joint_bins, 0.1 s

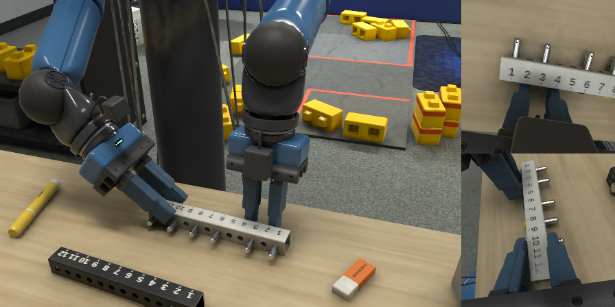R joints 17 -25 98 56 -61 91, 363 -133 29, 52 60 -61, 75 -66 0, 25. L joints -34 4 86 1 -80 -8, 425 -19 18, 13 -11 -98, -66 -75 0, 23. Torso joints 773. Camera 895 -204 427, -82 25 -52, 31 95 -3

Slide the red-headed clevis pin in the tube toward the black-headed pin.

128 128 128 128 128 128 0 128 128 128 128 128 128 61 128
